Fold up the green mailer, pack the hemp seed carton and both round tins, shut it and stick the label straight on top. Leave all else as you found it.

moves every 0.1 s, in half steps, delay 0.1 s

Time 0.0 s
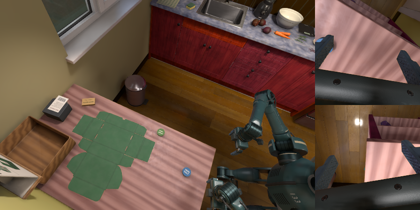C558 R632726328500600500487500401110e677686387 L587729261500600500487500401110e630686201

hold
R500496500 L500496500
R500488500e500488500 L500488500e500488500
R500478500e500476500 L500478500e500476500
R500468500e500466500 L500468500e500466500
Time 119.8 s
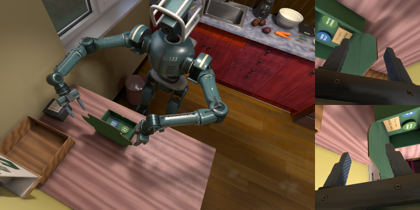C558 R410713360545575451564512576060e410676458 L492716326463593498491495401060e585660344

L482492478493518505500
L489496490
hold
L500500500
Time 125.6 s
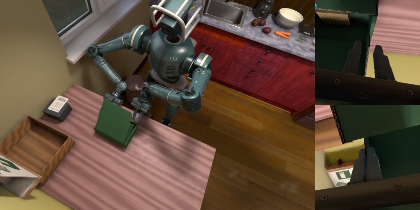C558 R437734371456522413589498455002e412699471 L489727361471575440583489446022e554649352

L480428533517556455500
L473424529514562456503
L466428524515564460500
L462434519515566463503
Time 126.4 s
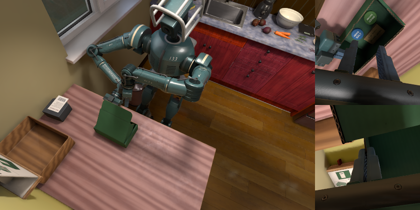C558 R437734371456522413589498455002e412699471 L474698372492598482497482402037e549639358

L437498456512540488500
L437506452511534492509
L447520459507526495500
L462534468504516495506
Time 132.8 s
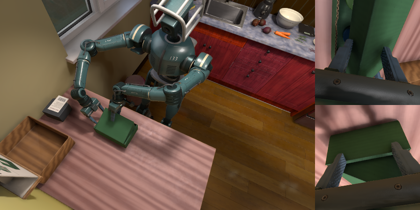C558 R431742370541589479544501590079e411678455 L457734365482590460460456419050e532657363

L500522500480500510500
L499514497488500506500
hold
L496502494
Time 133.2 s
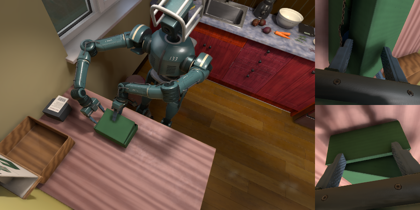C558 R431742370541589479544501590079e411678455 L458737366476583449463444426050e530657365

hold
L496502494500498500503
R496518503 L498504495501498498500
R494508504 L499504497502500496509
R490490506 L500506500506500496500
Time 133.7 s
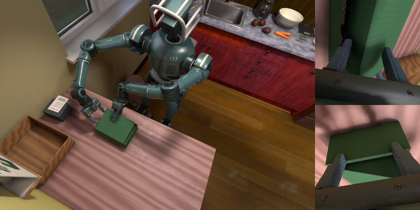C558 R431742370541589479544501590079e411678455 L458737366477583450463445425053e530657365

R483470507e496478509 L502508505509500495509
R475452510e494472517 L504510511512500494500
R465452517e493476519 L507520517514500493504
R468466516 L507530517518500491500
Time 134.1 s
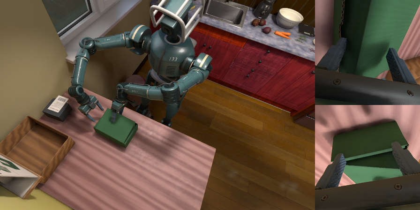C558 R428736372540590480543501590080e410675457 L459738367480587455461451422070e531658364

R478480509 L507540514520500490500
R488492503 L506550512517500493500
L506558512512500494500
L506562512509500495500
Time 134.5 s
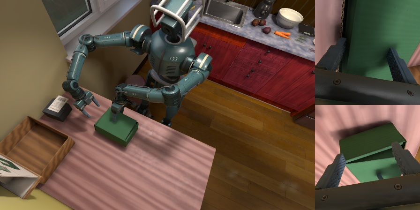C558 R423731374539590480543501590080e409672459 L459740369484592465460462417070e532661362

L507566512
L507564512507500495500
R497502496
hold
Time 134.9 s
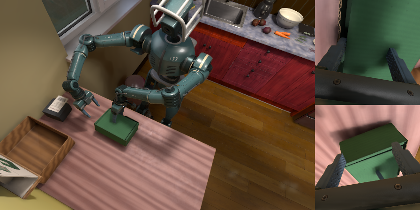C558 R423731374539590480543501590080e409672459 L459743369484593466460462417069e531663362

hold
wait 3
R494504495
hold
hold
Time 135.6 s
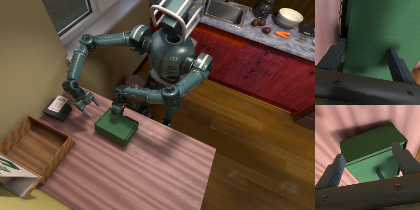C558 R423731374539590480543501590080e409673459 L459743369484593466460462417070e531663362

hold
L507548514
L506544512507500495503
L505536509507500495503e494512504
L504528506
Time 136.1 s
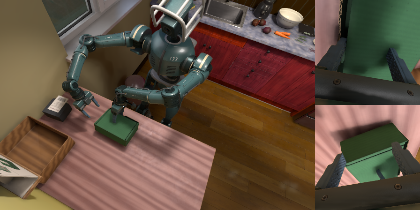C558 R423731374539590480543501590080e409673459 L459743369485593466460463416070e531663362

L503520504
L502514501506500496500
L501512498510500494500
L499512497512500493500
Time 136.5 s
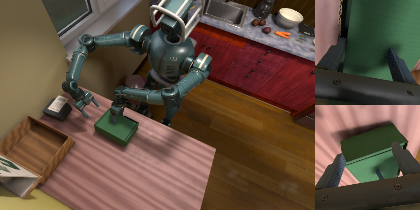C558 R423731374540590480543501590080e409673459 L459743368486594469459466415070e532663362

L499512497512500493500
L499512497512500493500
L501512498514500493500
L501510498515500492500
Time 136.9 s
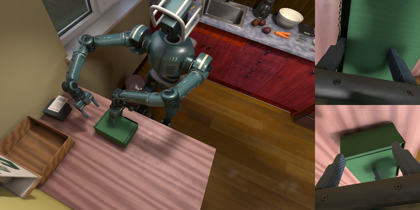C558 R423731374540590480543501590080e409672459 L458744367490597478457476413071e532665362

L501508498515500492500
L498504499515500492497
L500504500518500491500
L503506504523500489500
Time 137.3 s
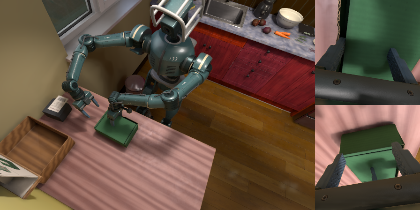C558 R423731374539590480543501590080e409672459 L458744366495599488457487411072e531668362

L504508506526500488500
L506510512527500486500
L507514514527500486500
L507518517524500487500
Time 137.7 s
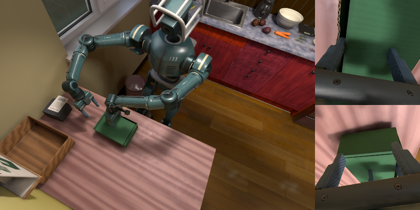C558 R423731374539590480543501590080e409672459 L457741364499600496456496410072e530670363

hold
hold
hold
hold
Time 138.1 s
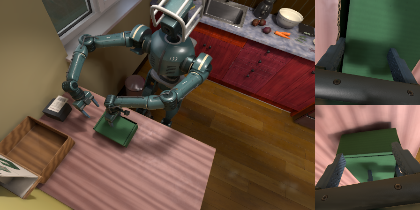C558 R423731374539590480543501590080e409672459 L457741364500600497456497410072e530671363

L509522518518500491500
L509524518515500492503
L507524517515500492500
L507522514515500492504
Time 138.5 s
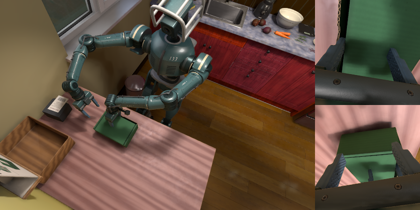C558 R423731374539590480543501590080e409672459 L457742364499600496456495410072e530670363

L507522514518500491500
L506522512519500489500
L506522512521500488500
L507522514524500487500
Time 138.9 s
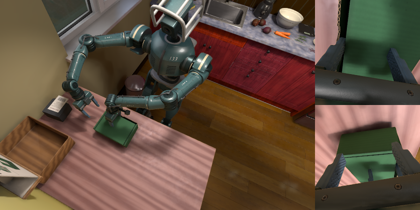C558 R423731374539590480543501590080e409672459 L457741364499600496456496410072e530670363

L507524514527500486500
L508526515527500486500
L509528518527500486500
L509528518527500486500
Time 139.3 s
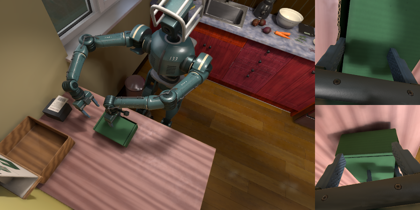C558 R423731374539590480543501590080e409672459 L457740364501600500456500410072e529671363

hold
hold
hold
R499504497500500500497 L510530520521500488503
R502504501499500497500 L510532520518500491500e492518507
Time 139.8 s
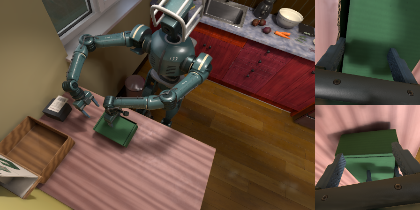C558 R423731374539590480543501590080e409672459 L457740363501600501456501410072e529672364

R508504506496502494488 L510530520515502492500
R531504519490504489500 L509528518512502493500
R554504530482504482485 L508526515510502494500
R564504537479506479500 L507524512509500495500
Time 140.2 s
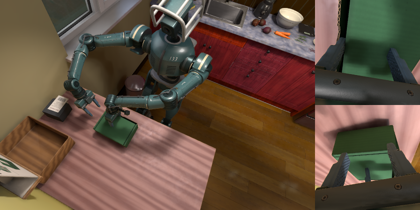C558 R427731376543587476545503589065e408674464 L457741364499600496457496410072e530670363

R565504536480506477487 L506522510507502495500
R563508526482506478500 L505518509504502495500
R558514512483506481492 L504516506504502497500
R556516503486504482500e501512521 L503514504501500498500
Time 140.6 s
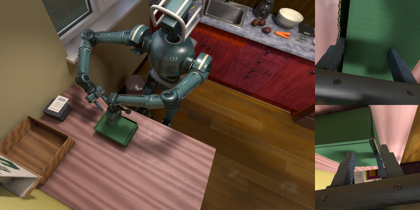C558 R441732384554574461550509586043e407678479 L458743365496600491457490410072e531669362

R555516500488504483495 L503512504501500498500
R548516496489504486500 L502510501501502498500
R539514497490502489500 L503508499501502498500
R528508498495502493500
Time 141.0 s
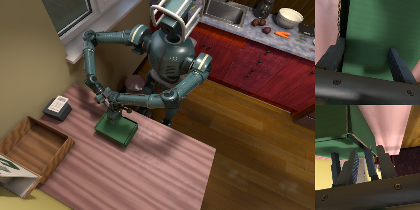C558 R453736384561563452554511583032e407682482 L458744366495599487457486411072e531668362

R516506499497502496500 L501506498504500497500
R507504499499500497500
hold
hold
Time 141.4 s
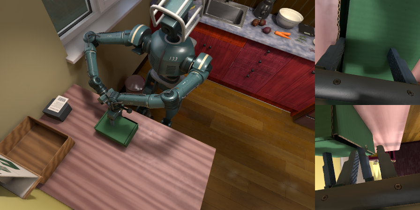C558 R457737384563559449555512582032e408684482 L458744366495599487457486411073e531668362

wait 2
R500502500
R502502501
hold
R500500500
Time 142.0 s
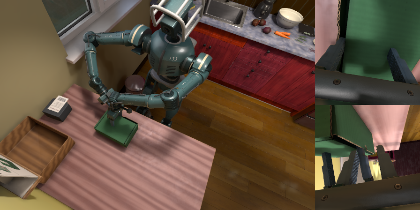C558 R457737384563559449555512582032e408684482 L458744366495599487457486411073e531668362

R500500500
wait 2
R500506500
R501510498
R504516497
R504522497
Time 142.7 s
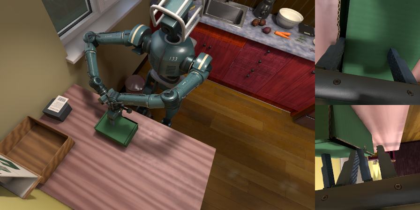C558 R458738384563559449555512582032e408684482 L458744366495599487457486411073e531668362

R501524498 L500504500
R497528501 L500500500
R497526501 L501492498
R496524503 L501484498
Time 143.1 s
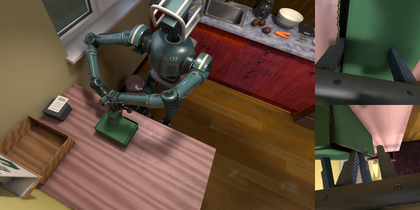C558 R458740383563558449555513582032e408686482 L458744366494599485457484411073e531668362

R501518503504500500497 L501478498504500497497
L499478497
L497480496
L500482500
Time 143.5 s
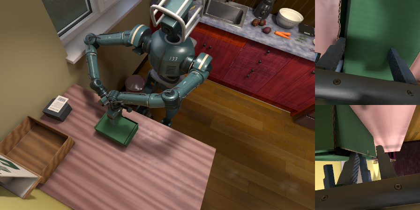C558 R458742383563558448556513582030e408687482 L458740366495599487456487411072e532666362

L500486500
L500492500
hold
hold
